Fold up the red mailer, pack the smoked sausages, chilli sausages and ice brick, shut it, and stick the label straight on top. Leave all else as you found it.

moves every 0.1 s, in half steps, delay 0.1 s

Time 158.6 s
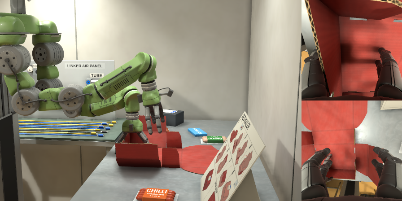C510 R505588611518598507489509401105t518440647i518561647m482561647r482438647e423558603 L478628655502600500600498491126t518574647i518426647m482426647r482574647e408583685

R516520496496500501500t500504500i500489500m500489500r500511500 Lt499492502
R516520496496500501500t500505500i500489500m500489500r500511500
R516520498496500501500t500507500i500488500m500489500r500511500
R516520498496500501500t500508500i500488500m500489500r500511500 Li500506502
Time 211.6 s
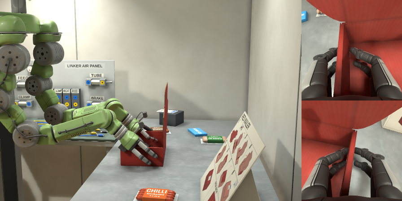C510 R499623611576565495509483402010t518486645i518511645m482513642r482476644e376594602 L501625674574567497487510401013t519503643i518473648m482477645r482512641e381595697

R497502495t500487500i500514501m500512503r500488502 L495494503t499520503i500493499m500489501r500516504
R497500495t500486501i500513501m500511504r500486502 L495496503t499521503i500493499m500487502r500517505
Rt500490501m500508503r500492502 Li500494499r500519505
Rt500498501r500499501 L497500503498506500500t500507501i500499500m500497501r500516503
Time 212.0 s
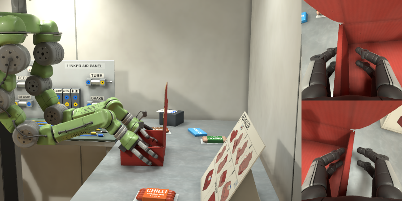C510 R499623611576565494507482402033t518474646i518523646m482523645r482465646e376594602 L501624674575566495486509401036t518520646i518467647m482468646r482522644e380595697

Ri500502500m500502500r500503500 Li500503500m500503500r500511502
Rm500502500 Lt500502500i500506500m500505500r500508501
R496498499502498501500t500496500i500506500m500506500r500497500 L497496503499504502500t500507500i500499500m500499500r500512500
R484470502511504510500t500490500i500511500m500511500r500491500 L486460511495500512500t500512500i500492500m500492500r500519500
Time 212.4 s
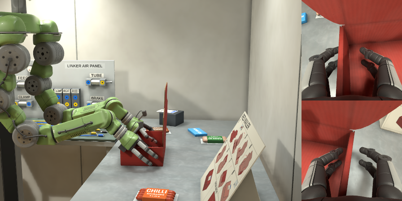C510 R499623611576564493507482402040t518472647i518527646m482527646r482465647e376594602 L501623674575566495485509402043t518527646i518468646m482466647r482534647e380594698

R473436506517510519500t500491500r500492500 L478420522491494523500t500516500i500486500m500486500r500518499
R465422508520514524500m500507500r500496500 L474400529492492529500t500518500i500483500m500483500r500514499
R463422507519514526500r500501500 L477408540493490530500t500518500i500482500m500482500r500511500
R460432495517512529500r500503500 L493442567494490528500m500488500r500506500
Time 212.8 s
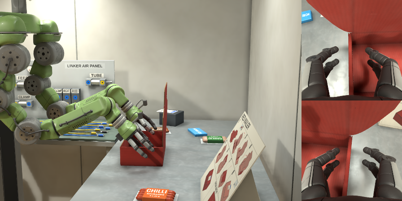C510 R494612612568573495502492400059t518463647i518537646m482537646r482457647e379590602 L497610678565575494488503401071t518544647i518456647m482455647r482554646e385590697

R460444481514510532500r500504500 L512478592498490525500i500493500m500495500r500501500
R459460467510506535500 L518498603499490521500r500497500
R458472454508504535500 L521506604500492516500
R456480447506502535500 L521508606502492516500
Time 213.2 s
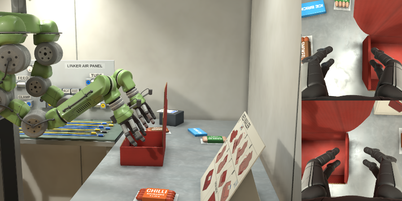C510 R486600608551586499495502400060t518462647i518538646m482538646r482461647e386582602 L497603696551586495495498400095t518556647i518444647m482444647r482558646e396583699

R454482443506500535500r500501500 L521508604502490516500
R454482443507498537500 L521508604502490516500
R459484448506498535500 L521508604502492516500
R474490467503500522500 L520508602502492516500
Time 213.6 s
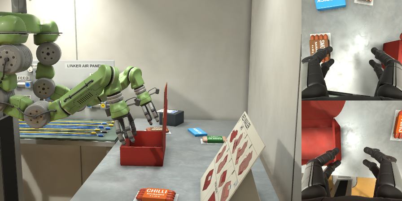C510 R476596597527596503494505400060t518462647i518538646m482538646r482461647e391572599 L502605719540591498501497400095t518556647i518444647m482444647r482557647e407578706

L521510604501490514500
L521508604503490514500
L519508596503492514500
L510504557
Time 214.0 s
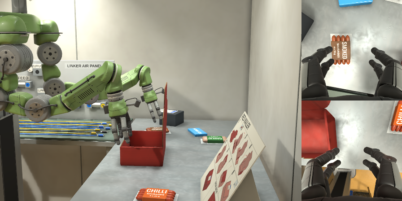C510 R473595593518598504494506400060t518462647i518538646m482538646r482462647e392567598 L507608745528596501509498400095t518556647i518444647m482444647r482557647e421569718

L502500518502498501500
hold
hold
hold
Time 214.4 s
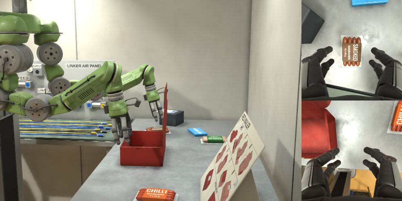C510 R473595593518598504494505400060t518462647i518538646m482538646r482462647e392567598 L507609750525597502510499401095t518556647i518444647m482444647r482557647e423568720

hold
R498498499
R493498497
hold
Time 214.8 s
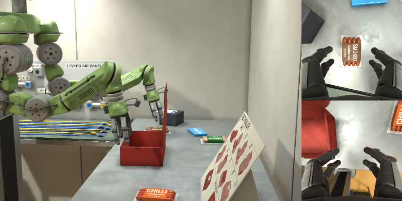C510 R473595592518598504494505400060t518462647i518538646m482538646r482462647e392567598 L508609750526597502510499401095t518556647i518444647m482444647r482557647e423568719

hold
hold
hold
L494526499500498500500
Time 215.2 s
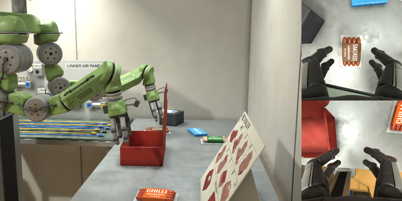C510 R472595592518598504494505400060t518462647i518538646m482538646r482462647e392567598 L507608750526597502510499401095t518556647i518444647m482444647r482557647e422568719

L492554500
L491564498500498500500
L496558499
L498550499
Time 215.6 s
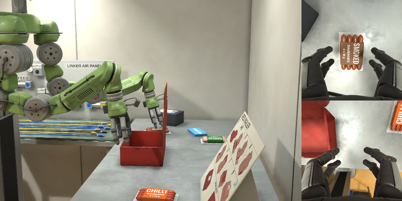C510 R472595592518598504494505400060t518462647i518538646m482538646r482462647e392567598 L506621750525597502512499401095t518556647i518444647m482444647r482557647e420573719

L498540499
L498522499
hold
hold
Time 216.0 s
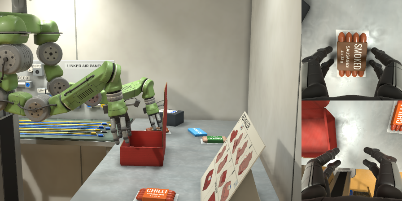C510 R472595592518598504494505400060t518462647i518538646m482538646r482462647e392567598 L506627750526597503512500401095t518556647i518444647m482444647r482556647e420575718

Lt500497500i500502500m500502500r500497500
Lt500495500i500505500m500504500r500495500
Lt500495500r500495500
Li500505500m500505500r500495500
Li500505500m500505500r500495500
Lt500499500i500505500m500505500r500495500
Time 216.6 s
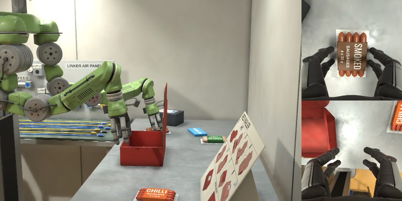C510 R472595592518598504494505400060t518462647i518538646m482538646r482462647e392567598 L506627750525597503512500401086t518551647i518449647m482446646r482552646e420575718

Lt500498500i500505500m500506500r500495500
Lt500497500i500505500m500506500r500495500
Lt500497500i500505500m500506500r500495500
Lt500497500i500505500m500506500r500495500
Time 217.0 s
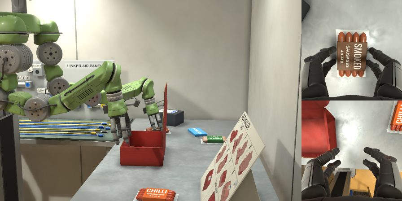C510 R472595592518598504494505400060t518462647i518538646m482538646r482462647e392567598 L506627750525597503512500401078t518549646i518454647m482451646r482546646e420575718

Lt500497500i500505500m500506500r500499500
Lt500497500i500500499m500506500
Lt500496500i500499500m500506501
Lt500495500i500499500m500501500
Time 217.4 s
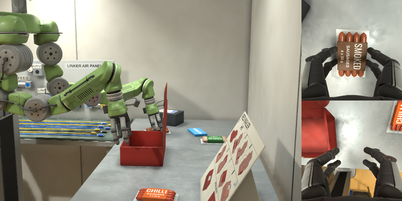C510 R472595592518598504494505400060t518462647i518538646m482538646r482462647e392567598 L506627750525597503512500401071t518545646i518457646m482455646r482545646e420575718

Lt500495500
L498500499t500498500i500505500m500505500r500495500
Lt500496500i500510500m500511500r500490500
Lt500492499i500516498m500518499r500485499
Lt500491499
hold
Li500512499m500514499
